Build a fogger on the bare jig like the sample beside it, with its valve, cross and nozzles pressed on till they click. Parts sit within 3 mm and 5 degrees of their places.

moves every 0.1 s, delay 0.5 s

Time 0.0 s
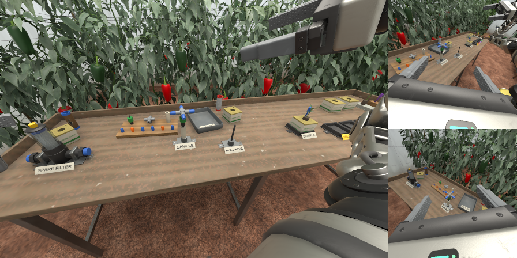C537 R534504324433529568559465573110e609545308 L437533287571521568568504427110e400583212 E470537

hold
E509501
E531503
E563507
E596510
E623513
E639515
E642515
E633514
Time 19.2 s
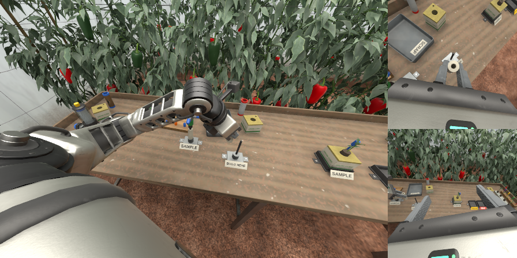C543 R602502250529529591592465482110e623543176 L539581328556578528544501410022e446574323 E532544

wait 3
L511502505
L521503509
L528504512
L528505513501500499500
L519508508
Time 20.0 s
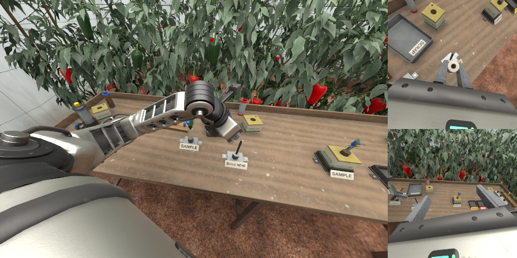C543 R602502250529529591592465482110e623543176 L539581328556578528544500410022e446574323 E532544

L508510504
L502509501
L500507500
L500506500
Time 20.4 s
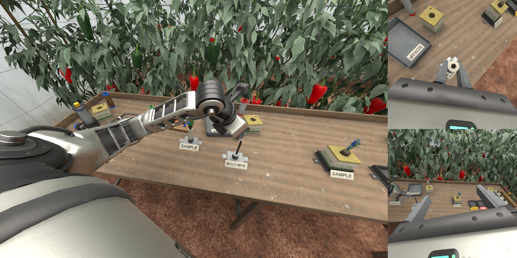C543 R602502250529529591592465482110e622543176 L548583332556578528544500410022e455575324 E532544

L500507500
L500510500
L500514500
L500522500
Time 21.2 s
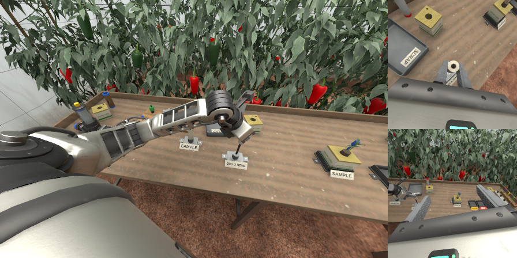C543 R602502250529529591592465482110e623543176 L552590334557578528544501410022e455578321 E532544

L500515500
hold
L500502500
hold
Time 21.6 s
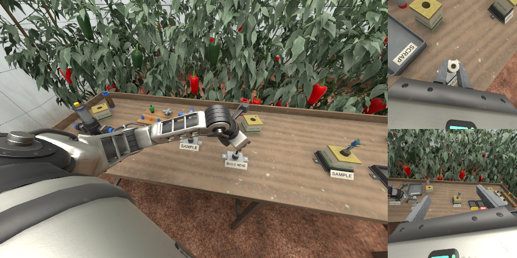C543 R602502250529529591592465482110e623543176 L552604334556578528544501410022e451582317 E532544

hold
L500500500500500500519
hold
hold
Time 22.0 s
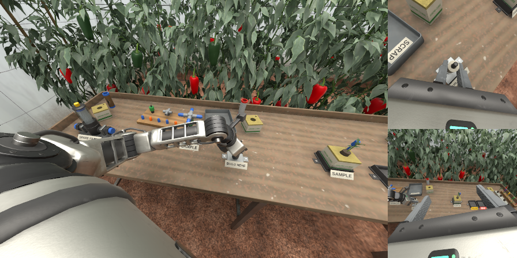C543 R602502250529529591592465482110e623543176 L552608334557577528544501410022e451583316 E532544

hold
L496495498
L489486495
L484475496500499500500
L481466500500497500500
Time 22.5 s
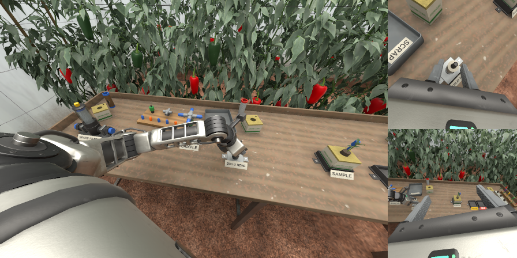C543 R602502250529529591592465482110e623543176 L552608334557577528544501410041e451583316 E532544

L481461510500494500500
L483459524500490500500
L483461534500488500500
L481464539500487500500
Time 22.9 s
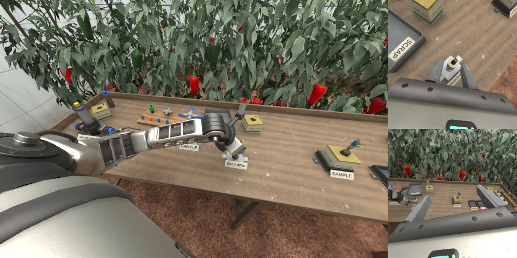C543 R602502250529529591592465482110e623543176 L548602332556577529544501410041e448581317 E532544

L479468541500487500500e498485510
L476473544500487500500e495486508
L473478545500487500500
L470482545500487500500
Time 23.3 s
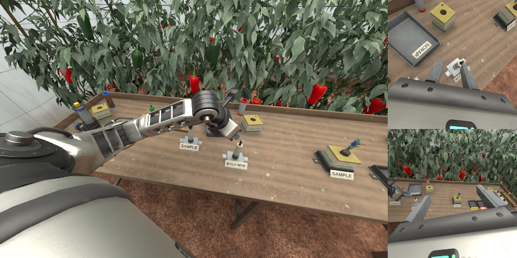C543 R602502250529529591592465482110e623543176 L540585341552577536556501417041e446574322 E532544

L468486544500488500500
L466490544501488500500
L463493543501487500511
L460497541500487500500
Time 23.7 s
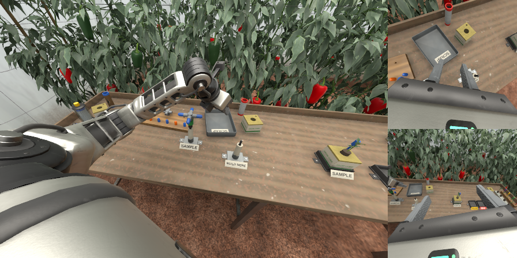C543 R602502250529529591592465482110e623543176 L527572362543577546573500431041e443567326 E532544

L458500538500487500500
L457504536501487500500
L455507533501487500500
L453510530500487500500
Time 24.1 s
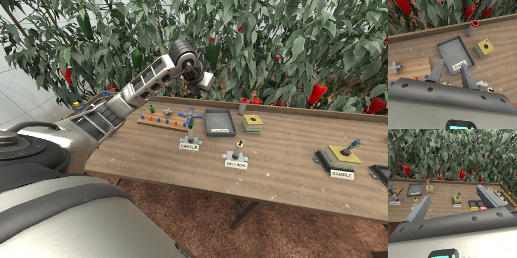C543 R602502250529529591592465482110e623543176 L514568379535577553583501444046e437562327 E532544

L452514527500487500500
L451517524501487500500
L451520521501487500500e482501488
L451523518500487500500
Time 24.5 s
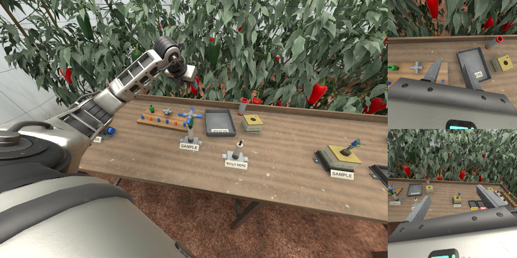C543 R602502250529529591592465482110e623543176 L495569394525577559592500461052e429560325 E532544

L453528514500488500500
L454530511501488500500
L456534508500487500500
L459537505500487500500
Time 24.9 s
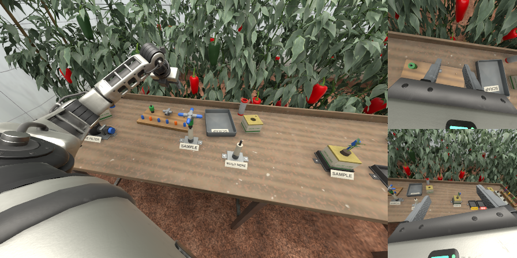C543 R602502250529529591592465482110e623543176 L474576405513577563598500479052e421559320 E532544

L465535503500489500500
L474530501500491500500
L484520500500494500500
L494509499
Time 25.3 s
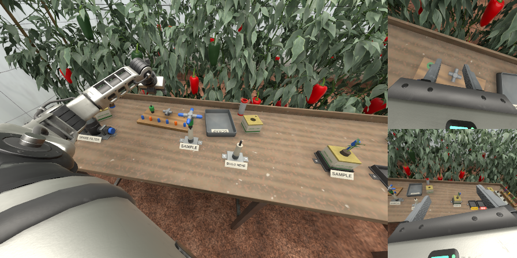C543 R602502250529529591592465482110e623543176 L452592410500577564600500500052e414559315 E532544

hold
L500500500
L500500500
hold
